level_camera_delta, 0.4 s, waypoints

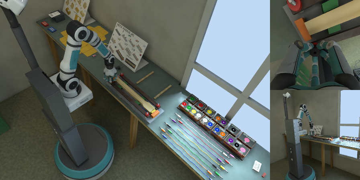R -159 1356 1187, 0 100 0, -54 0 -84, 27, tips 0 -21 146, 20 -6 145, 13 18 146, -13 17 145, -21 -7 146. Base. Camera 1446, 3 78 62, 100 -3 0

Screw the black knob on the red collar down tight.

R499498500500500500502t500499500i501500500m500501500r500501500l499500500 B500500500
